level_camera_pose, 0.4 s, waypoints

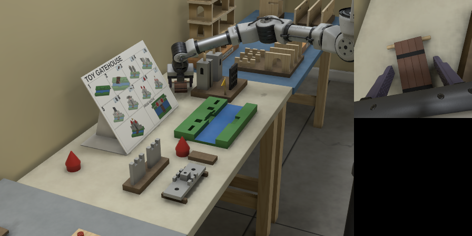R -12 821 1954, -1 85 53, 100 1 1, 78. Base. Camera 839, -2 45 89, 100 4 0
R497705739499585553600501501078 B500500500

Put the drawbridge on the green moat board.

R497705739499585553600501501044
